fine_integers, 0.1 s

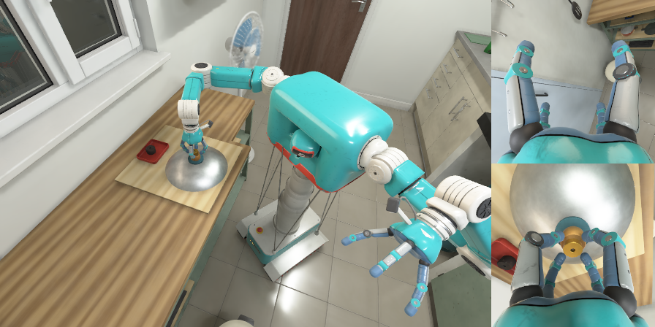R 447 -260 112, 1 1 -100, 61 79 1, 39, tips 0 -26 123, 26 0 123, 0 26 123, -27 0 123. L 383 460 380, 84 -1 -54, -4 -100 -5, 126, tips 0 73 123, 73 0 123, 0 -73 123, -73 0 123. Base. Camera 695 430 847, -40 -53 -75, -83 55 6
44718,-25976,11209,10166,29687,111,3886,0,-2627,12304,2595,0,12263,0,2599,12264,-2651,0,12283,38335,45997,38046,-27386,963,-14934,12610,0,7273,12311,7281,0,12308,0,-7279,12308,-7279,0,12309,0,0,0

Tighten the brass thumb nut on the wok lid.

44702,-26036,11529,10162,29687,111,4143,0,-2879,12302,2844,0,12263,0,2829,12270,-2840,0,12291,38340,45997,38038,-27381,963,-14943,12610,0,7274,12311,7282,0,12307,0,-7282,12307,-7282,0,12307,0,0,1
